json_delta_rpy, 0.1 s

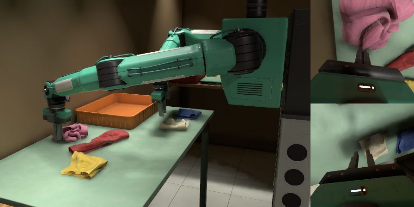R 440 -61 95, 0 -25 -97, -1 -97 25, 24. L 809 221 28, 6 -1 -100, -100 0 -6, 2. Base. Camera -22 1191 489, 36 -90 -26, -93 -37 -1

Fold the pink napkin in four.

{"right": {"position": {"x": -0.4, "y": 0.5, "z": 0.2}}, "left": {"position": {"x": -4.7, "y": -2.7, "z": 18.9}, "rotation": {"roll": -1.6, "pitch": -2.3, "yaw": -0.2}, "grip": 0.03}}
